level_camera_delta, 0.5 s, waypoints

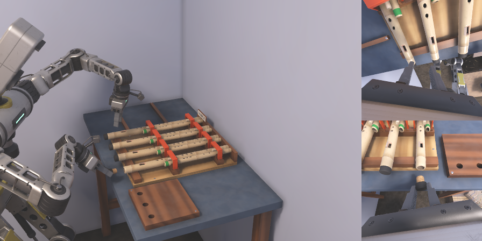R -286 929 1379, 64 73 24, 50 -15 -85, 26. L -275 841 1640, -17 98 3, -14 0 -99, 40. Base. Camera 988, 0 45 89, 100 0 0

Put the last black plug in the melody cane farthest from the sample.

R516507508518517502488 L500500500 B500500500
